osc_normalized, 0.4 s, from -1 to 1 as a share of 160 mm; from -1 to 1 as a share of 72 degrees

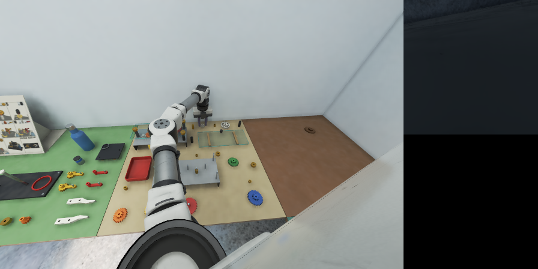R 840 -328 20, 0 0 -100, -31 -95 0, 30. Base. Camera 243 -35 588, 64 -31 -71, -43 -90 0

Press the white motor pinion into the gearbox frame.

[0.000, 0.000, 0.000, 0.000, 0.000, 0.000, 1.00, 0.000, 0.000, 0.000]
